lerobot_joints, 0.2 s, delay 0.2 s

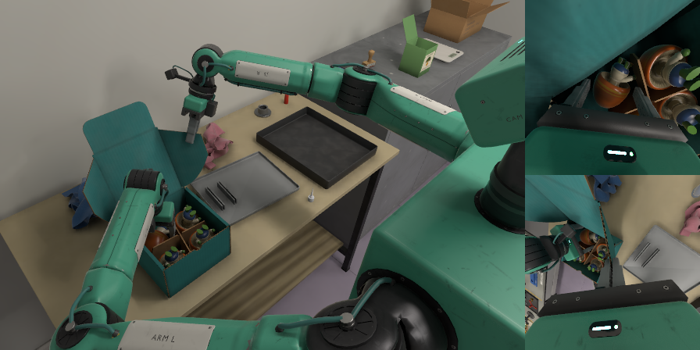R joints 86 8 -78 52 -85 83 8, 751 26 272, -3 35 -94, 57 -76 -30, 3. L joints 62 34 -72 81 -117 80 2, 690 204 75, 14 -5 -99, -67 -74 -6, 82. Torso joints 695. Base. Camera 31 467 906, 52 -52 -68, -68 -74 4
{"right_j1.pos": 85.9, "right_j2.pos": 7.7, "right_j3.pos": -77.7, "right_j4.pos": 51.7, "right_j5.pos": -84.6, "right_j6.pos": 83.5, "right_j7.pos": 7.7, "right_grip.pos": 2, "left_j1.pos": 62.3, "left_j2.pos": 33.9, "left_j3.pos": -71.8, "left_j4.pos": 81.2, "left_j5.pos": -116.6, "left_j6.pos": 80.3, "left_j7.pos": 2.1, "left_grip.pos": 75, "t1.pos": 695.4, "forward.pos": 0.0, "left.pos": 0.0, "turn_left.pos": 0.0}

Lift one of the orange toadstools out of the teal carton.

{"right_j1.pos": 85.8, "right_j2.pos": 7.7, "right_j3.pos": -77.6, "right_j4.pos": 51.7, "right_j5.pos": -84.5, "right_j6.pos": 83.2, "right_j7.pos": 7.7, "right_grip.pos": 4, "left_j1.pos": 62.0, "left_j2.pos": 33.6, "left_j3.pos": -72.0, "left_j4.pos": 80.5, "left_j5.pos": -116.9, "left_j6.pos": 79.6, "left_j7.pos": 1.8, "left_grip.pos": 75, "t1.pos": 695.3, "forward.pos": 0.0, "left.pos": 0.0, "turn_left.pos": 0.0}
